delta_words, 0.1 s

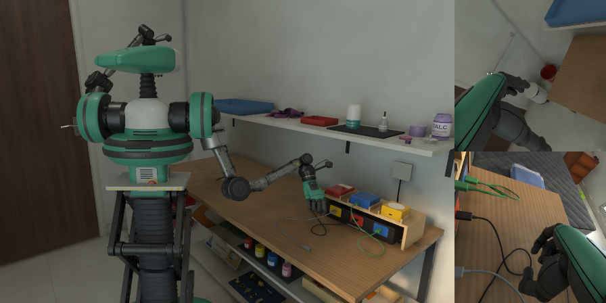R 373 562 1107, 11 99 7, 12 5 -99, 12, tips 17 29 106, 17 68 108, 7 44 73, -10 40 66, -21 39 59. L -364 10 1590, 0 100 0, -2 0 -100, 96, tips 15 12 123, 21 -106 124, 4 -106 125, -13 -107 122, -28 -104 102. Base. Camera 636, 0 26 97, 100 1 0

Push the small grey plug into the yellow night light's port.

R left 28 up 1 near 26 tipnear 1 cw 14 close 3t501501500i501497499m500500499r500500498l500501499 L right 0 B500500500
